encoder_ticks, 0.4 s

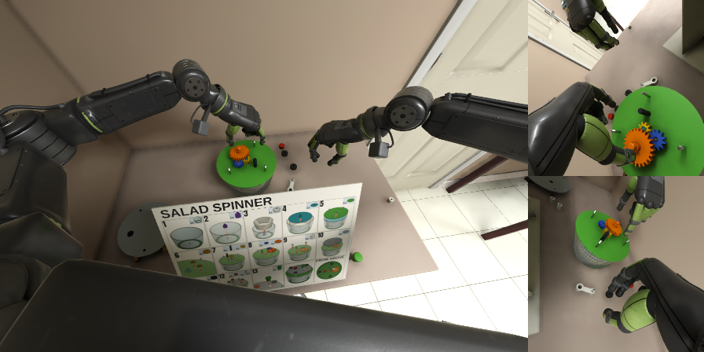R joints 96 49 -103 109 99 -44 -14, 454 -102 183, 0 0 -100, 36 93 0, 26, tips 15 26 124, 24 67 126, 7 67 126, -10 40 66, -21 39 59. L joints 77 48 -76 104 90 -60 -26, 482 120 187, 13 6 -99, -22 97 3, 51, tips 15 -1 124, 15 -91 126, 7 -43 74, -10 -40 66, -22 -39 59. Torso joints 448. Base. Head 9 56. Camera 94 11 605, 55 8 -83, 15 -99 0
3143,2601,874,3284,3179,1545,1894,26,15,26,124,24,67,126,7,67,126,-10,40,66,-21,39,59,2923,2593,1178,3236,3072,1363,1748,51,15,-1,124,15,-91,126,7,-43,74,-10,-40,66,-22,-39,59,448,0,0,2048,2146,2686

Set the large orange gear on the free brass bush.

3143,2601,874,3284,3179,1545,1894,26,15,26,124,23,68,126,7,67,126,-10,40,66,-21,39,60,2910,2609,1196,3188,3139,1345,1705,51,15,-1,124,15,-91,126,7,-43,74,-10,-40,67,-22,-39,59,448,0,0,2048,2146,2686
